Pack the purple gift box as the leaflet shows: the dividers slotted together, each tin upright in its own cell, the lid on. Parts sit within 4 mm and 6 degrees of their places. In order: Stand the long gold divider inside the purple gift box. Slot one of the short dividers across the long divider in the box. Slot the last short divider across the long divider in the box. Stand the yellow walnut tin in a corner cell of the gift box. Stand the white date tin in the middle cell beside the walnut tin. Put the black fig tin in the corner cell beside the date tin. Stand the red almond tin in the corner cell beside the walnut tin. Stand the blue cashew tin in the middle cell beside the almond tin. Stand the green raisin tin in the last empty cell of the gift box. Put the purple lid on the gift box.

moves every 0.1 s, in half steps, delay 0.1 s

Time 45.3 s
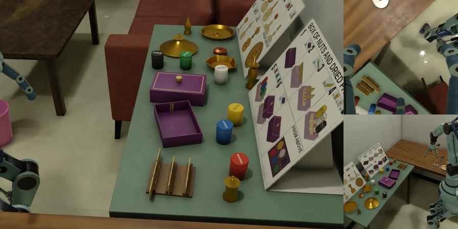C537 R410615400500600500471500596142t500418647i571541647m429541647e365503456

hold
B504500497
B513501489
B526503477
B540504466
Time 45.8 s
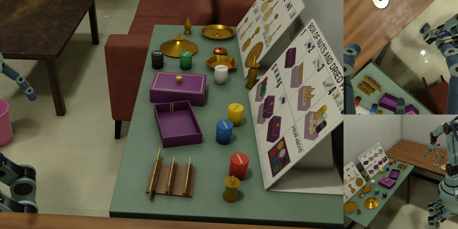C537 R411615399501600501473500596142t500418647i571541647m429541647e367503457

B550504459
B558504452
B561504449
B562504447
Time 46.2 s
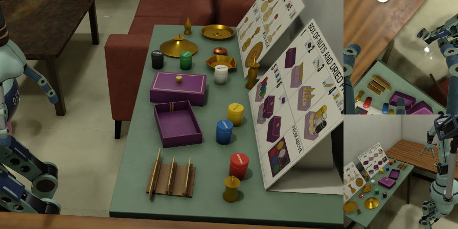C537 R422615399500600500486500599142t500418647i571541647m429541647e383502460

B560504449
B554503453
B547503460
B536503469
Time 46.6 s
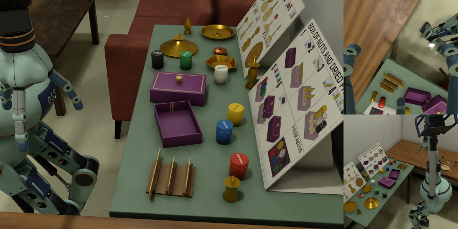C537 R434615395500600500501500600142t500418647i571541647m429541647e405502462

B524502479
B510501490
hold
hold
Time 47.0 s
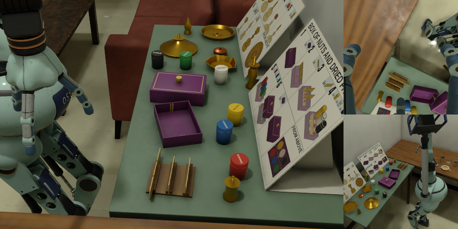C537 R438615393500600500506500600142t500418647i571541647m429541647e414503462

hold
hold
hold
hold
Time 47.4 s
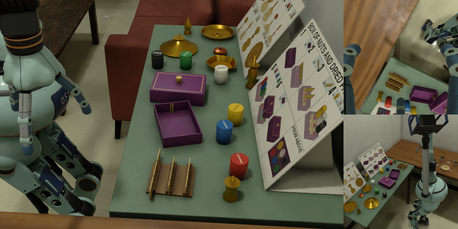C537 R437615393500600500506500600142t500418647i571541647m429541647e414503462

hold
R511500505500506500500t500509500i492495500m508495500
R526500510500514500500t500512500i490494500m510494500
R542500518500526500500t500511500i490495500m510495500
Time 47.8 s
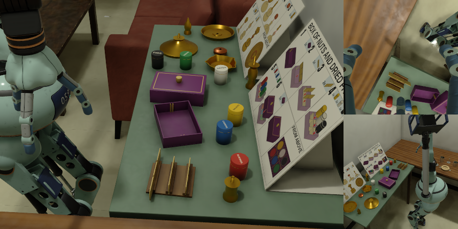C537 R438615394500600500509500600137t500423647i566538647m434538647e414503462

R555500524500536500500t500508499i491495499m509495499
R564500528500542500500t500506500i491495500m509495500
R571500532500546500500t500505500i491494500m509494500
R573502532501546498500t500506500i490494500m510494500
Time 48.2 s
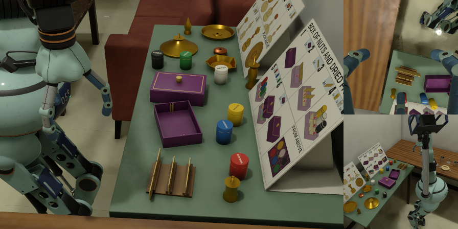C537 R451615400500600500536500593112t500434647i554531647m446532647e417503464

R572506530501548498500t500507500i490494500m510494500
R569514528501548498500t500508500i490495500m510495500
R566526529500546500500t500508500i490494500m510494500
R553542523498546499500t500508500i490494500m510494500
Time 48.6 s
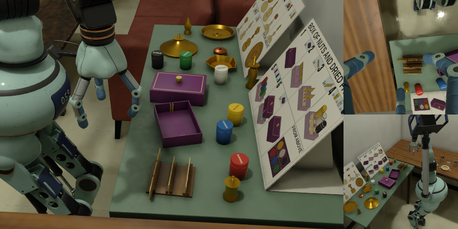C537 R466617406500600500567500575088t500443647i543525647m457525647e423504465

R541558517499546497500t500508500i490494500m510494500
R532566513501546498500t500509500i489494500m511494500
R530570512501546498500t500511500i489494500m511494500
R530572512501546498500t500512500i489494500m511494500
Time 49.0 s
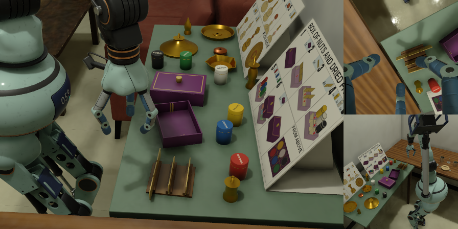C537 R475630410499600500588500547063t500453647i531518647m469518647e431509461

R529572514501548498500t500512500i490494500m510494500
R530572512498548499500t500512500i495497500m505497500
R530570512498546499500t500513500i496497500m504498500
R527566513501544498500t500507500i498499499m502499499
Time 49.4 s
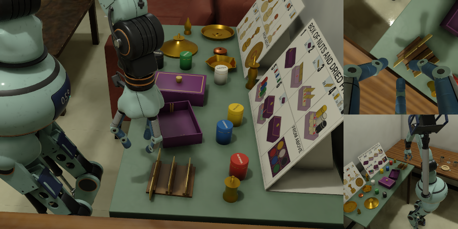C537 R482646413499600500599501513038t500468647i521512647m479512647e440517455

R524558511501538498500t500505498i490495496m510494496
R517542506498526499500t500504500i499500500m501499500
R511528505498516499500t500507498i493496497m507496497
R505512503t500512496i488493494m512493494
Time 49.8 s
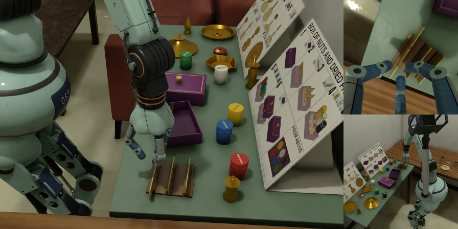C537 R486657415500600500599500488025t500476646i516510645m484509645e448524452

R500504500t500501500i503501501m497502501
Rt500497502i507504503
R500500500
R502502501
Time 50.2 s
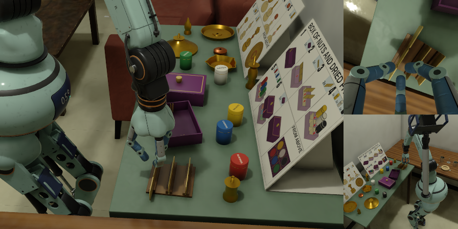C537 R487658415500600500599500486023t500479646i516509646m484509646e448525451

R504512506
R506524512502498501500
R506534510
R504538506t500505500i496498500m504498500
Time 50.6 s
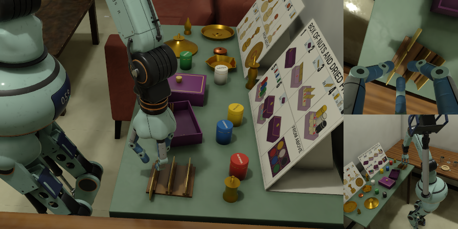C537 R487662417500600500599501487027t500478647i519511646m481511646e450527451

R503534504
R501528503t500505500i496498500m504498500
R500516500t500505500i496497500m504498500
Rt500505500i496497500m504498500
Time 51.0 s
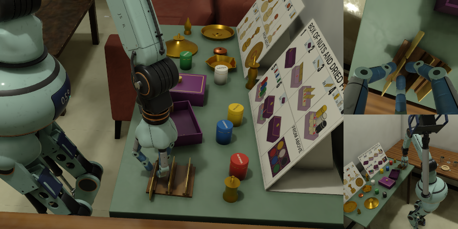C537 R488668418499600500599501487018t500483647i515509646m485509646e453532449

Rt500505500i496497500m504497500
Rt500505500i496498500m504497500
Rt500505500i496498500m504497500
Rt500505500i495498500m504498500
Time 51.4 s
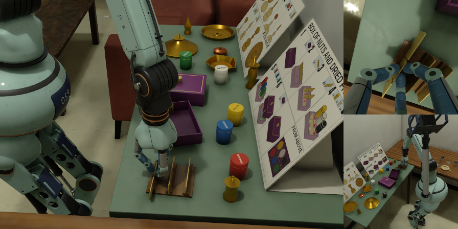C537 R488669417500600500599500487008t500489647i511506647m489506647e454532449

Rt500500499i495497500m505497500
Rt500499499i500499499m505497499
R500498500t500503499i498498499m502498499
R500484500t500512495i490493493m509494493
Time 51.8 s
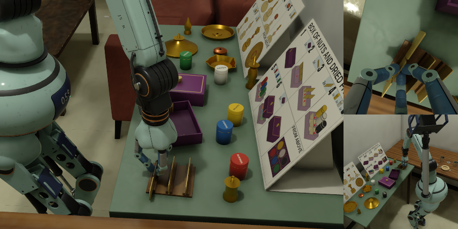C537 R488669417500600500599500487003t500489647i508505647m493505647e454532449

R500464500500498500500t500519490i479488485m519488485
R502446505500496500500t500523486i474484479m525484479
R504436515500492500500
R512446545500488500500
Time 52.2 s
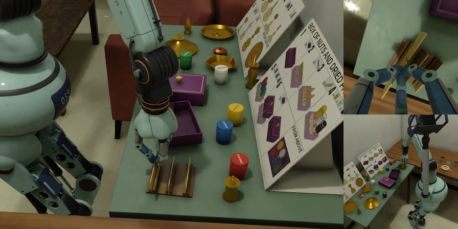C537 R488660418500600500599500490000t500492646i505504646m495504646e451527451

R520464576500484500500m523485481
R527482601500482500500
R529494616500480500500
R532500619500480500500
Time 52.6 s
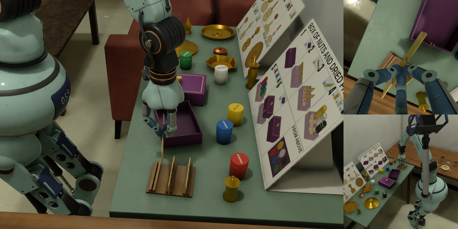C537 R493653436500600500600500502000t500492646i505504646m495505646e449520462

R533506617502480501500
R527518606503482499500
R522528590503484499500
R517528563501488498500
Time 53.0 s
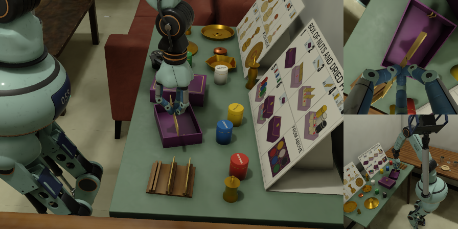C537 R499655460500600500599500516000t500492646i505504646m495505646e452519474

R512522539500492500500
R507512519
hold
R498500499503500499500
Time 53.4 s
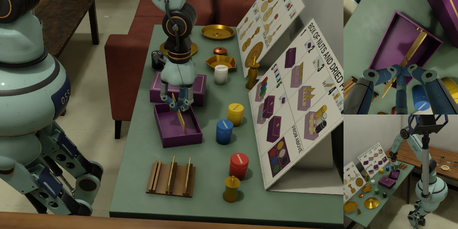C537 R501659468500600499598500521000t500492646i505504646m495505646e456522479

R498500499
hold
hold
R499504502501500503500
R497508501500502504500
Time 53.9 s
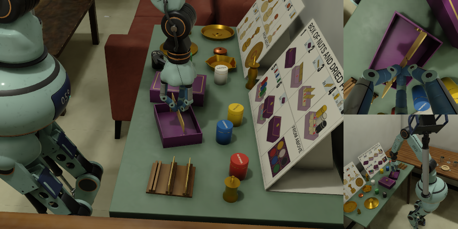C537 R501659468500600500598500521000t500492646i505504646m495505646e456522478

R497516501500502504500
R500520500
R500522500
R500522500
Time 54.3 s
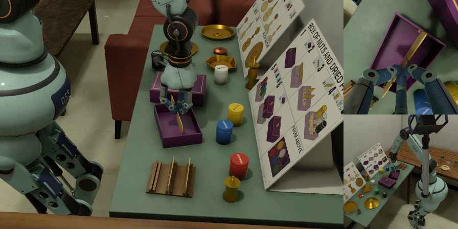C537 R500662468498600501598502520000t500492646i505504646m495505646e459524478

R500522500
R500522500
R500522500
R500518500
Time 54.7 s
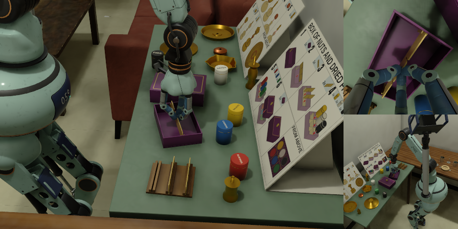C537 R500667468497600501598502520000t500492646i505504646m495505646e462527477

R500510500
hold
hold
R502502501t500516490i482488486m518488486
R504500502t500506497i493496496m507496496
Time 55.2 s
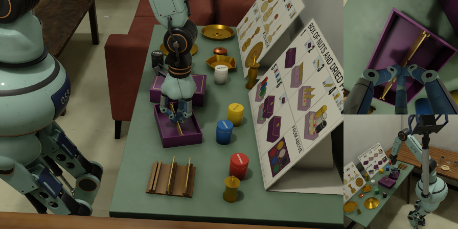C537 R500670468498600501598502520000t500492646i505504645m495505646e463529477

Rt500499500i501500500m499501500
Rt500497500i503502500m497502500
Rt500496500i504502500m496502500
Rt500494499i505502500m495502500
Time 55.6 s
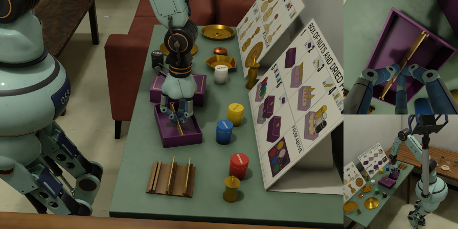C537 R501669468498600501598502520003t500490647i507506646m493506646e463529477

Ri505502501
Rt500497500m496501501
R500494500
R500478500i501500500
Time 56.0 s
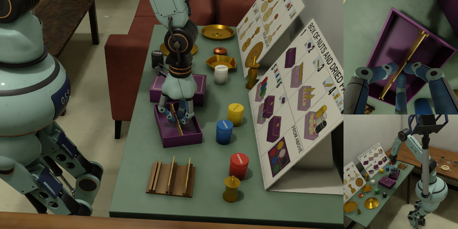C537 R501670468498600501598502520013t500484646i512508646m488508646e463529477

R500462496
R498450481500504500500
R497448459498508499500t500494500i506503500m494503500
R494462424498514499500
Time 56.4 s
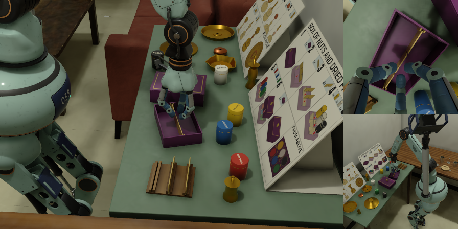C537 R501662467498600501598502519015t500484647i513508646m487508647e458524477

R492480395500518500500
R493492379500518500500
R493498375498518499500
R492500372498520499500i501500500
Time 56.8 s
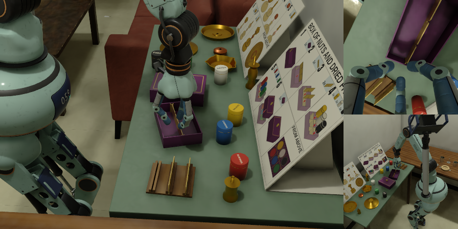C537 R499656446499600501600501507027t500478647i518511647m481511647e454523468

R491502379498520499500
R493506388498516499500
R493512406498514499500
R496516434498510499500
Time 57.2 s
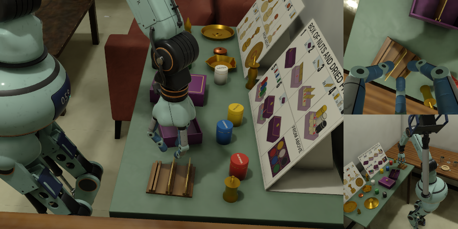C537 R498657420499600501600501494028t500478647i519511647m481511647e453528454

R498514462498506499500
R499508484
hold
hold
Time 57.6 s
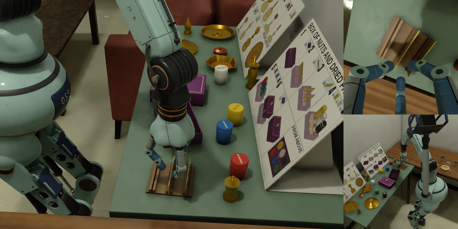C537 R497660410500600501599500488028t500478647i519511647m481511647e453532448

R501510503498500499500t500502500i498499500m502499500
R501522503t500505500i496498500m505497500
R499530502i496498500
R500532500t500505500i496498500m505497500
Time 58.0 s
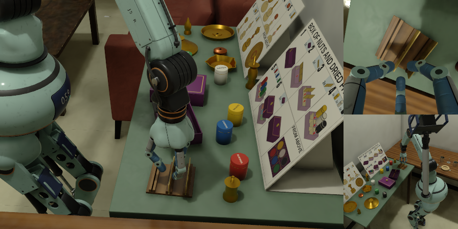C537 R497662410500600500599500488024t500480647i518510647m483510647e454533448

R500530500t500505500i496497500m505497500
R500522500t500505500i496497500m505497500
R500512500t500505500i495497500m505497500
R500504500t500505500i495498500m505497500
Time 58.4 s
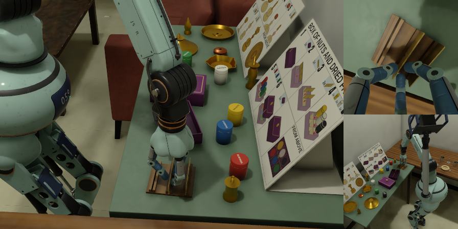C537 R497668410500600500599500488012t500486647i513507647m488507647e456537446

Rt500505500i495498500m505497500
Rt500500499i495497500m501499499
Rt500499500i495497500
Rt500505498i495497497m506496496
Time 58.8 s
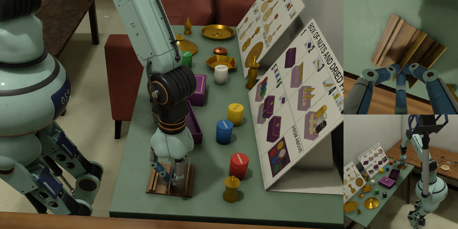C537 R497669410500600499599500488004t500490647i508506647m492505648e456537446

Rt500514494i486491490m517490490
Rt500521488i478487482m525485482
R500498500t500522486i476485479m527484479
R500482500
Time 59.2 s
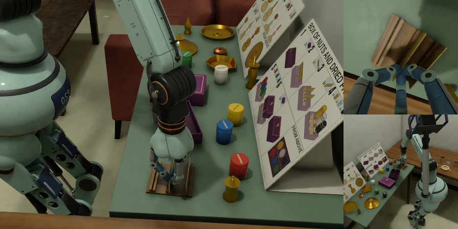C537 R497669410500600499599500488000t500491647i506504646m495504646e456537446

R500462500500502500500
R499444506500514500500
R499436517500526500500
R498446546500538500500
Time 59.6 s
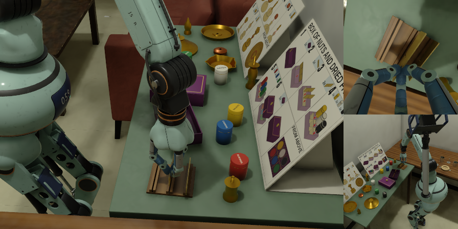C537 R497661410500600499599499484000t500492646i506504646m495504646e454532449

R495462575500546500500
R495482599502552501500
R494494612502558501500
R492500616502560501500
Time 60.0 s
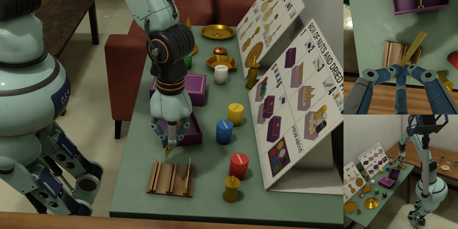C537 R496653425500600499588499452000t500492646i506504646m495504646e450523459

R493500618500562500500
R494502616501560498500
R493506614503560499500
R493518603503556499500
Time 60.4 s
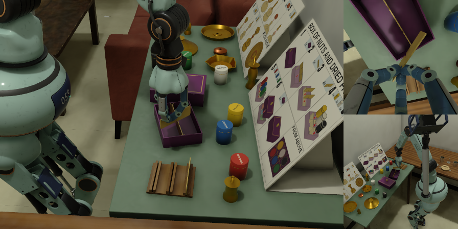C537 R495653451500600499558499419000t500492646i506504646m495504646e449517472

R495528590503550499500
R497528567502538501500
R498522541502524501500
R498514519503512499500
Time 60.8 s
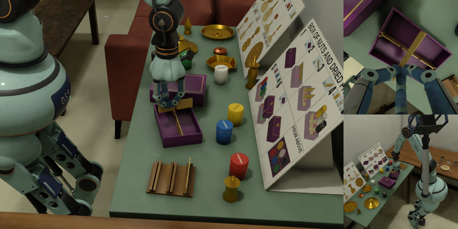C537 R493657470500600499525499403000t500492646i506504646m495504646e452518480

hold
hold
hold
R501502498500500504500
